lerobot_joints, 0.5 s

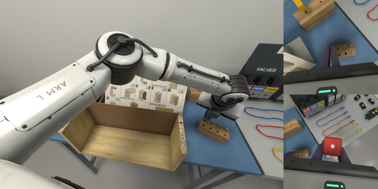R joints 108 73 -82 113 -104 100 -115, 480 -423 276, 43 -26 -86, -50 -86 0, 42. L joints 101 -15 -113 64 88 -59 64, 547 -161 81, 40 -14 -91, -32 -95 0, 6. Torso joints 396. Base. Camera 149 27 503, 70 24 -68, 33 -94 0
{"right_j1.pos": 108.1, "right_j2.pos": 73.5, "right_j3.pos": -82.2, "right_j4.pos": 113.3, "right_j5.pos": -103.9, "right_j6.pos": 100.0, "right_j7.pos": -114.7, "right_grip.pos": 33, "left_j1.pos": 100.8, "left_j2.pos": -14.8, "left_j3.pos": -113.2, "left_j4.pos": 63.7, "left_j5.pos": 88.0, "left_j6.pos": -59.1, "left_j7.pos": 64.4, "left_grip.pos": 5, "t1.pos": 396.3, "forward.pos": 0.0, "left.pos": 0.0, "turn_left.pos": 0.0}

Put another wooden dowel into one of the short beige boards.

{"right_j1.pos": 108.3, "right_j2.pos": 73.3, "right_j3.pos": -82.0, "right_j4.pos": 113.2, "right_j5.pos": -103.7, "right_j6.pos": 100.3, "right_j7.pos": -114.7, "right_grip.pos": 25, "left_j1.pos": 115.9, "left_j2.pos": -0.9, "left_j3.pos": -106.7, "left_j4.pos": 90.5, "left_j5.pos": 91.8, "left_j6.pos": -65.4, "left_j7.pos": 74.0, "left_grip.pos": 0, "t1.pos": 395.2, "forward.pos": 0.0, "left.pos": 0.0, "turn_left.pos": 0.0}
